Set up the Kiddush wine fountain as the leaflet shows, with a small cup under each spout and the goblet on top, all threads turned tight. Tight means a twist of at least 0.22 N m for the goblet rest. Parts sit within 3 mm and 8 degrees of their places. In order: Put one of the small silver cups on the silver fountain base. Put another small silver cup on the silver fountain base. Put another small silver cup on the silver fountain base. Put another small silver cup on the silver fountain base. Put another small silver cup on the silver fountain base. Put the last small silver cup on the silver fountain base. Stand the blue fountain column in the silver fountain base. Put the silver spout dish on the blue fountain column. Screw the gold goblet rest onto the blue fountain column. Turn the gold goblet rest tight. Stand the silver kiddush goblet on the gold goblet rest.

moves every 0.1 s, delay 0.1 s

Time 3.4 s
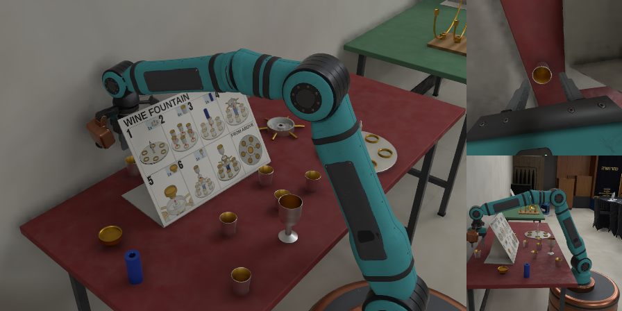C533 R425704561500600500576500434060

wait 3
R499504501
R498510502
R497517502
R499520501
R500518500
R501514499
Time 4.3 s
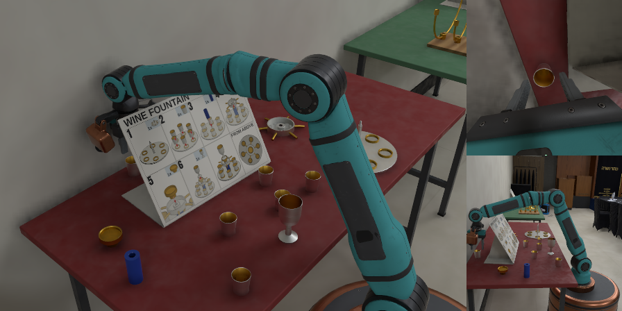C533 R425710562500600500576500434060

hold
R501503499
hold
R500500499500500500470
R500499499
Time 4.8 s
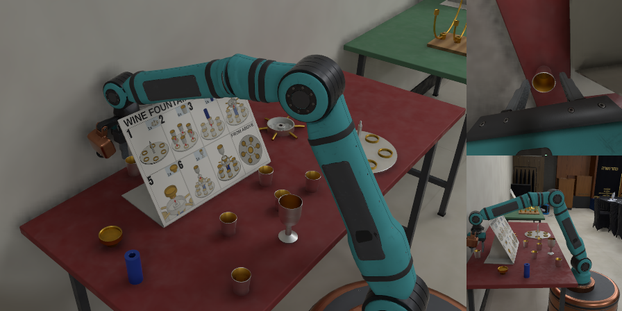C533 R425713562500600500576500434060

hold
hold
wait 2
R501484499
R502467498
R505443496
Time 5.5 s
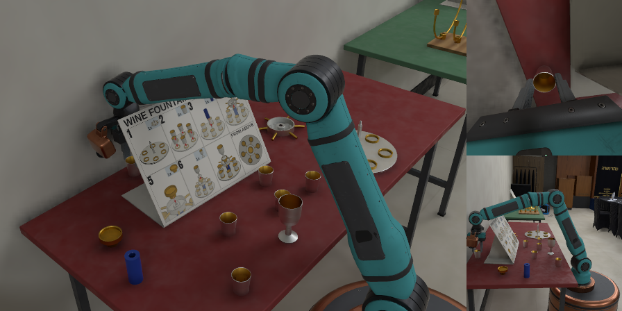C533 R424711562500600500576500434043

R508426493
R509415492
R508410493
R505408495
R504407497
